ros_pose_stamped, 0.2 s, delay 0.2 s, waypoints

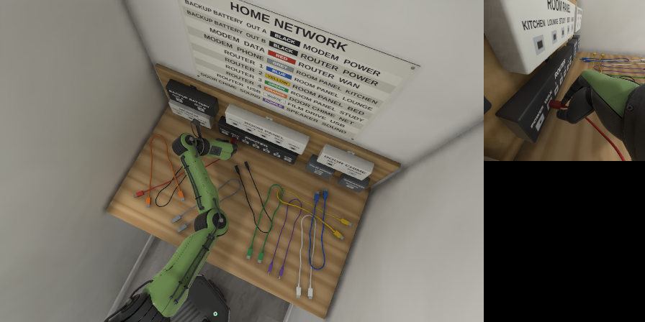R 380 -704 871, 19 -52 -83, -91 -40 4, 6, tips 15 31 124, 16 60 125, 6 44 73, -10 40 65. Base. Camera -2 -440 2063, 24 -20 -95, -66 -75 -1
pose: {position: {x: 0.3801, y: -0.7042, z: 0.8710}, orientation: {x: 0.805, y: -0.518, z: 0.230, w: 0.174}}
gripper: {position: 0.0058}
thumb: {thumb_x: 0.0151, thumb_y: 0.0310, thumb_z: 0.1243}
index: {index_x: 0.0157, index_y: 0.0598, index_z: 0.1245}
middle: {middle_x: 0.0062, middle_y: 0.0438, middle_z: 0.0730}
ring: {ring_x: -0.0102, ring_y: 0.0400, ring_z: 0.0654}
base: {forward: 0.0000, left: 0.0000, turn_left: 0.000}

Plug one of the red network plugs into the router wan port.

pose: {position: {x: 0.3803, y: -0.7070, z: 0.8690}, orientation: {x: 0.805, y: -0.515, z: 0.236, w: 0.179}}
gripper: {position: 0.0133}
thumb: {thumb_x: 0.0153, thumb_y: 0.0271, thumb_z: 0.1244}
index: {index_x: 0.0146, index_y: 0.0700, index_z: 0.1254}
middle: {middle_x: 0.0062, middle_y: 0.0437, middle_z: 0.0736}
ring: {ring_x: -0.0103, ring_y: 0.0398, ring_z: 0.0656}
base: {forward: 0.0000, left: 0.0000, turn_left: -0.001}
